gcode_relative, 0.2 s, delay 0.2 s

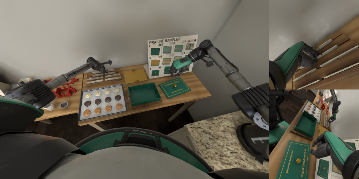R 534 -204 148, -1 0 -100, -18 98 0, 2, tips 15 34 124, 16 59 125, 6 43 74, -10 40 66, -22 39 60. L 597 358 33, -1 0 -100, -94 -35 1, 2, tips 15 -39 125, 24 -55 126, 6 -55 126, -10 -40 66, -21 -39 60. Base. Head 8 56. Camera 73 10 610, 55 8 -83, 14 -99 0

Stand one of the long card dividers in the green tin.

T1 G91 G1 X0.0 Y0.0 Z0.0 A0.0 B0.0 C0.0 S2.2
T2 G91 G1 X-0.9 Y-3.1 Z21.0 A0.0 B0.0 C0.0 S0.0
T2 M100 (thumb) 0.9 -6.9 -3.2
T2 M100 (index) -1.1 0.6 -1.4
T2 M100 (middle) 0.2 0.4 -1.7
T2 M100 (ring) 0.0 0.1 -2.7
T2 M100 (little) 0.3 0.0 -3.0
